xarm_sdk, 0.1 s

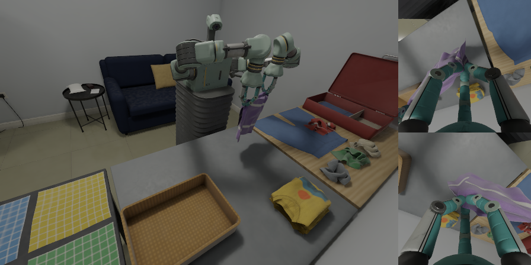R 481 -94 1140, 0 1 -100, -3 100 1, 2, tips 0 -6 148, 8 6 148, -8 6 148. L 428 130 1140, 0 1 -100, -3 100 1, 2, tips 0 8 147, 8 -6 148, -8 -4 149. Base. Camera 948 -689 1492, -64 47 -61, 54 84 8
right.set_servo_cartesian([480.6, -94.3, 1140.2, 179.6, 0.1, -178.1])
right.set_gripper_position(10)
right.move_thumb(0.0, -6.5, 147.8)
right.move_index(8.0, 6.1, 148.1)
right.move_middle(-7.8, 6.0, 147.9)
left.set_servo_cartesian([428.2, 129.5, 1140.5, 179.6, 0.2, -178.2])
left.set_gripper_position(11)
left.move_thumb(0.0, 7.6, 147.0)
left.move_index(7.8, -6.4, 148.4)
left.move_middle(-8.0, -4.0, 149.0)
base.move(0.0, 0.0, 0.0)

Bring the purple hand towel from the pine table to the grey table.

right.set_servo_cartesian([480.6, -93.3, 1140.2, 179.7, 0.1, -178.1])
right.set_gripper_position(277)
right.move_thumb(0.0, 26.7, 123.3)
right.move_index(-28.6, -16.2, 111.4)
right.move_middle(29.9, -17.6, 110.3)
left.set_servo_cartesian([428.3, 130.7, 1140.3, 179.7, 0.1, -178.2])
left.set_gripper_position(291)
left.move_thumb(0.0, -23.8, 123.9)
left.move_index(-31.0, 18.1, 109.9)
left.move_middle(32.0, 18.7, 108.6)
base.move(0.3, -27.6, 0.1)
